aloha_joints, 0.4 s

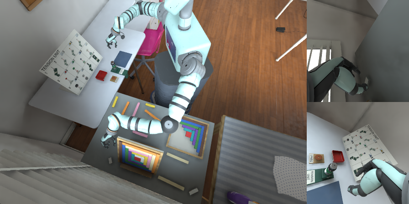R joints 32 67 -24 126 74 -95 81, 469 -280 133, -1 0 -100, 100 0 -1, 18, tips 12 18 105, 12 61 106, 6 36 62. L joints 51 60 -49 82 49 -83 53, 601 450 70, -6 60 -80, -100 -4 4, 19, tips 13 -17 104, 13 -61 105, 5 -37 63. Torso joints 243. Base. Camera 373 610 940, -10 -39 -91, -97 26 0
[0.896, 1.054, -0.858, 1.426, 0.850, -1.451, 0.926, 0.23, 0.013, -0.017, 0.104, 0.013, -0.061, 0.105, 0.005, -0.037, 0.063, 0.567, 1.169, -0.422, 2.191, 1.295, -1.663, 1.415, 0.23, 0.012, 0.018, 0.105, 0.012, 0.061, 0.106, 0.006, 0.036, 0.062, 0.243, 0.000, 0.000, 0.000]

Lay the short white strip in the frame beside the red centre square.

[0.931, 0.953, -0.921, 1.062, 0.615, -1.197, 0.822, 0.23, 0.013, -0.018, 0.104, 0.013, -0.061, 0.105, 0.005, -0.037, 0.062, 0.566, 1.170, -0.421, 2.193, 1.295, -1.663, 1.415, 0.23, 0.012, 0.017, 0.105, 0.012, 0.061, 0.106, 0.006, 0.036, 0.062, 0.243, 0.000, 0.000, -0.001]
